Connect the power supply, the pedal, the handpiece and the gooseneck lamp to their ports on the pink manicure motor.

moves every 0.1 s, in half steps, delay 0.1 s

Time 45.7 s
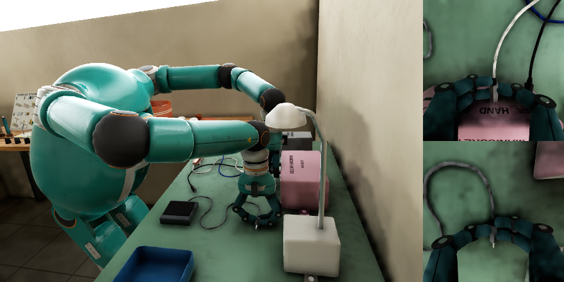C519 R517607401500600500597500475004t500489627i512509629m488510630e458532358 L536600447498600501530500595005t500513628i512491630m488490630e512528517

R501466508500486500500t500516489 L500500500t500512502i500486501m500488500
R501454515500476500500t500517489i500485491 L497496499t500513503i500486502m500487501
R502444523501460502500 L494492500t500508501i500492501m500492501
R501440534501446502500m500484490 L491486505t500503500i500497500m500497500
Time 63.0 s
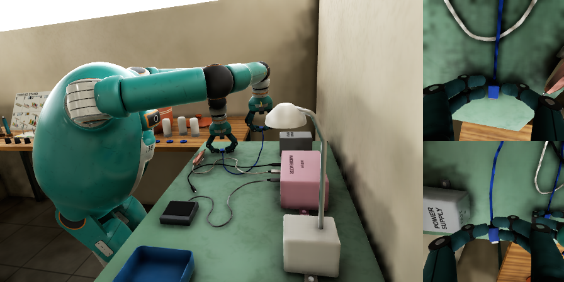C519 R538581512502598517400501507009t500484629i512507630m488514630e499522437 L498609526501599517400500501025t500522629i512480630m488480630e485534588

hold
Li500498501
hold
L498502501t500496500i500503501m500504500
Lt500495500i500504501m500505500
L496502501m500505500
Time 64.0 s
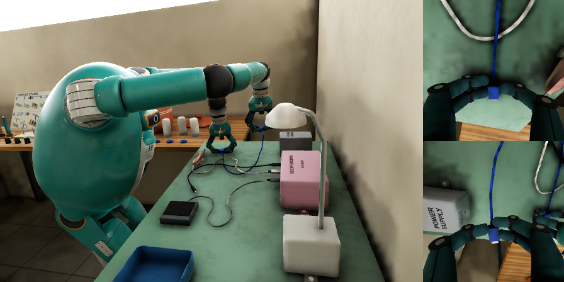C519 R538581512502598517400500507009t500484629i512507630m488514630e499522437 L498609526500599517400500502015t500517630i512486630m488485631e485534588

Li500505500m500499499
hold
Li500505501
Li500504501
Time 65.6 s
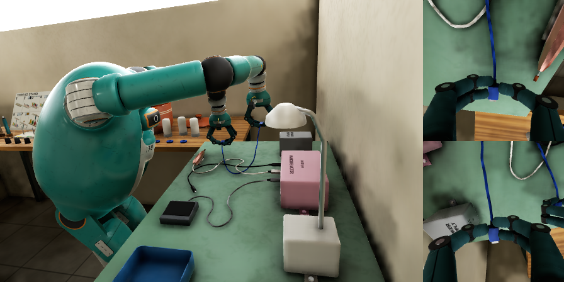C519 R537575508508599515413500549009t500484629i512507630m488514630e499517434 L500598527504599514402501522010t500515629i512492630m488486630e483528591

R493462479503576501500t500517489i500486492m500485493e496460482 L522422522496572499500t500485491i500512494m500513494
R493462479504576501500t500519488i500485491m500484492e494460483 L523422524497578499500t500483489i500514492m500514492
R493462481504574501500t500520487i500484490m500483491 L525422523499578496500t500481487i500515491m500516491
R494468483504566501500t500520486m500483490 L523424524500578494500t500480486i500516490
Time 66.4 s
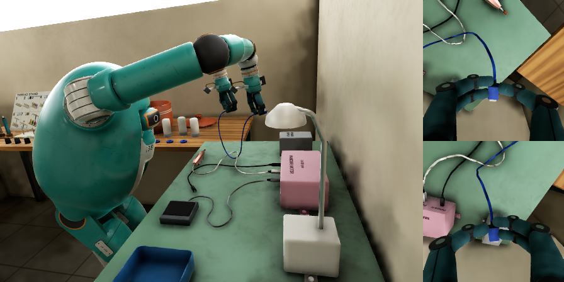C519 R535562501518598507487495599009t500484630i512507631m488514631e497504427 L510566536518598499474505596009t500515629i512492630m488486630e469511604

R500498500 L507474508503528497500t500484490i500513493m500513493
L506488504501514497500t500485491i500512494m500512494
hold
hold
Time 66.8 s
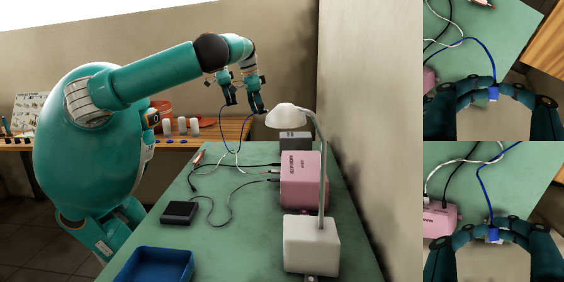C519 R535561500518598507491495599009t500484630i512507631m488514631e497504427 L512561538520598497491505599009t500516630i512492631m488486630e466509606

hold
B500499496
B501497483
L499500498 B501495466
B501492451
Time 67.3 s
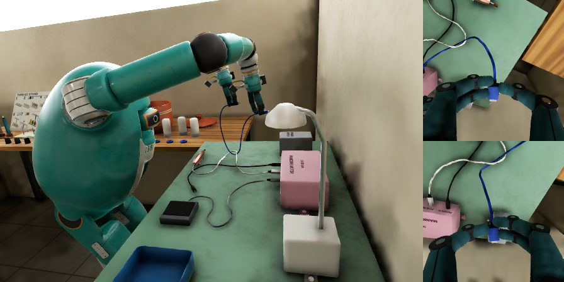C519 R536561493519598506496495600009t500484630i512507631m488514631e494504421 L515561531520598496496505600009t500516630i512492631m488486630e472509601

B502490440
B502489435
B502490435
B501491441
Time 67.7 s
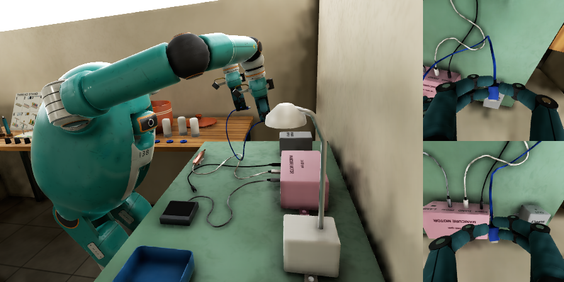C519 R536561462519598503515495599009t500484630i512507631m488514631e481504400 L522561504518598492515505599009t500516630i512492631m488486630e494509581

B501492452
B501495467
B501498484
hold
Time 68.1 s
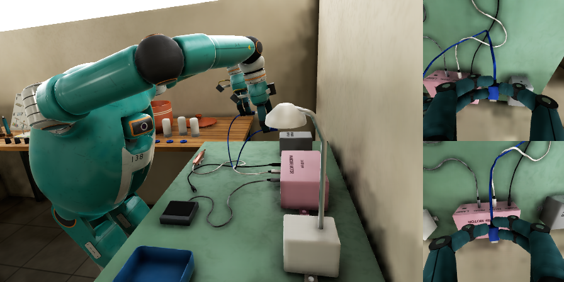C519 R533561445520598501525494597009t500484630i512507631m488514631e472504389 L524561488517598491525505597009t500516630i512492631m488486630e504509568

hold
hold
hold
hold
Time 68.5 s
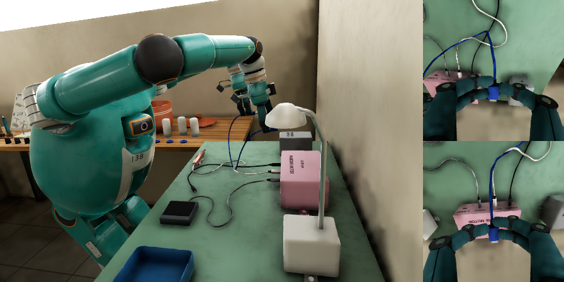C519 R533561446520598500525495597009t500484630i512507631m488514631e472504390 L524561489517598490525505597009t500516630i512492631m488486630e504509569

hold
R500500500
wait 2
R494506489 L498506488
R489512474 L497516472
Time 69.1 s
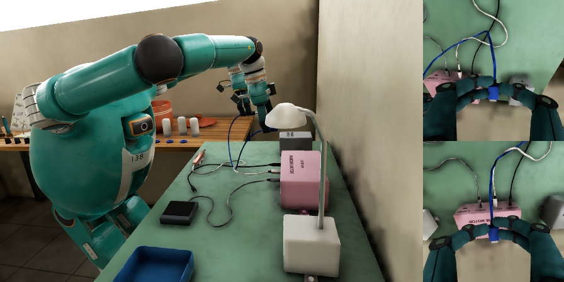C519 R533561446520598500525495597009t500484630i512507631m488514631e472504389 L524561489518598490525505597009t500516630i512492631m488486630e504510568

R481522452 L494528451
R473532435 L491538431
R465540417 L487550413
R459544406e454514416 L485556402
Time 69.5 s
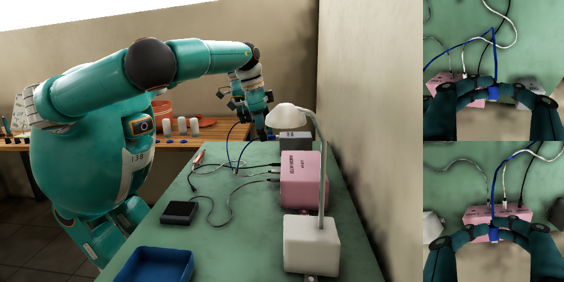C519 R529566437520598500525495597009t500484630i512507631m488514631e469506380 L522567479517598491525505597009t500516630i512492631m488486630e509513559

R458548402e446512417 L485558395
R458548402 L485558395
R457548401 L486558397t500483489i500514492m500514493e517532397
R458548402 L486558399t500481488i500515491m500515492e508532396
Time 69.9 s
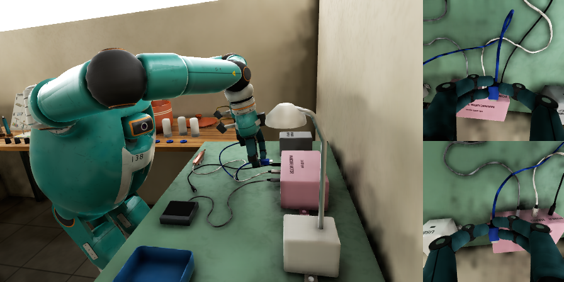C519 R519577414520598501525494597009t500484630i512507631m488514631e454511358 L518581454517598491525505597009t500516630i512492631m488486630e518522532

R458548402 L486556399t500479486i500517490m500517491e500536401
R458546402 L488556403e493536405
R460546402498502501500 L498550416m500517490
R464546407 L509542433i500517489
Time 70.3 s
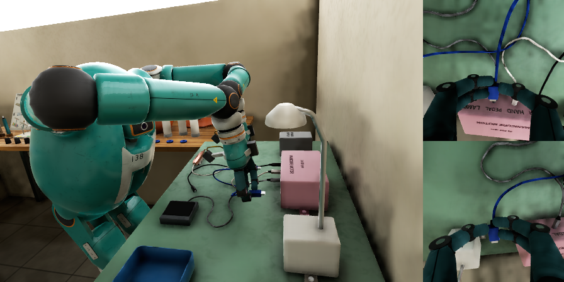C519 R511586395520598501525494597009t500484630i512507631m488514631e443513349 L516591435517598491525505597009t500515630i512492631m488486631e517528515

R477538421 L520526453
R492534435 L524518473t500480487i500516490m500516491
R508524455 L523508488t500484490i500513493m500514493
R518516473 L515504495m500513493
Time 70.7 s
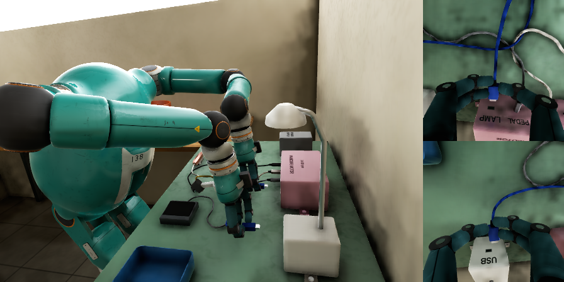C519 R506595378520598500526495597009t500484630i512507631m488514631e432517342 L519598424517598491525505597009t500515630i512492631m488486631e515533504

R521508486e513500506 L508500499
R515504495
R508500499 L502500499
hold
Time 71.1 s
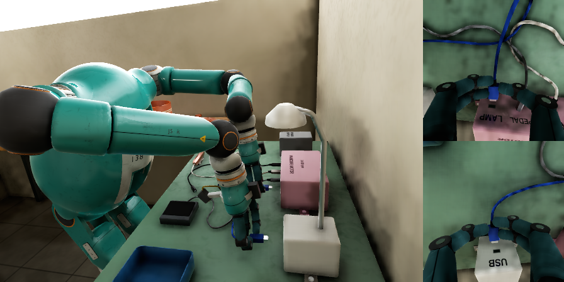C519 R510597374520598500526495596009t500484630i512507631m488514631e434518343 L521599424517598490525505597009t500515630i512492631m488486631e514533504

L500500500
hold
hold
R504498499 L502500499502502499500
R508498499501500502500 L504500499504502499500
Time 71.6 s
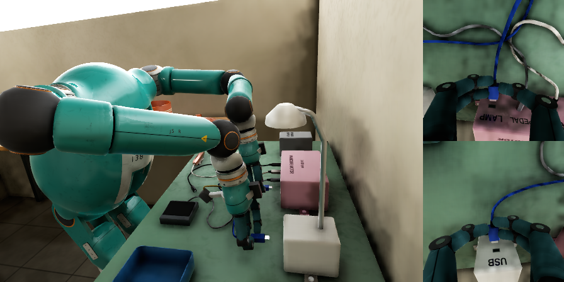C519 R510597374520598500526495596009t500484630i512507631m488514631e434518343 L521599424517598490525505597009t500515630i512492631m488486631e514533504

R511500501501500504500 L506500498506502500500
R510500499501502504500 L508500497506500500500
R510500499 L505500496506500498500
R510498499501500502500 L503500497
